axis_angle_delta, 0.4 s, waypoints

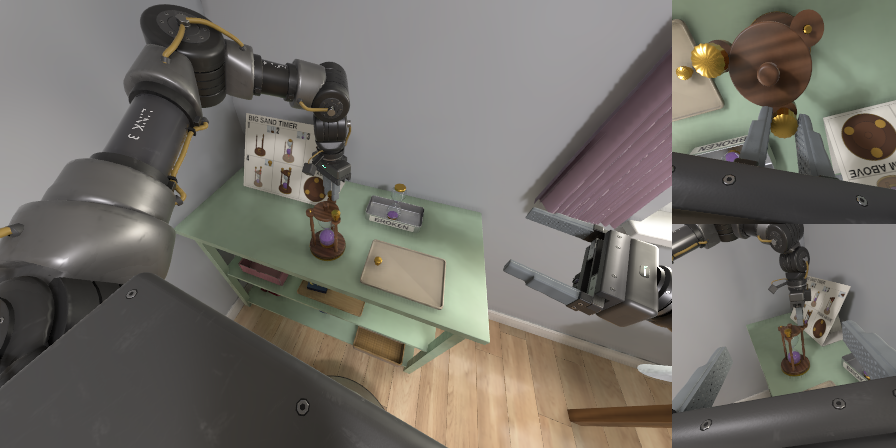R 426 -134 1184, 25 97 -7, 97 -24 8, 110. L 574 270 1007, 0 0 -100, 40 91 0, 24. Camera 120 34 1451, 59 29 -75, 44 -90 0

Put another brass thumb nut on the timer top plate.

right position: 0.1 0.0 0.0
left position: 0.0 0.0 -0.1; rotation: 0.00 0.00 -1.00 50.1; gripper: 2.2
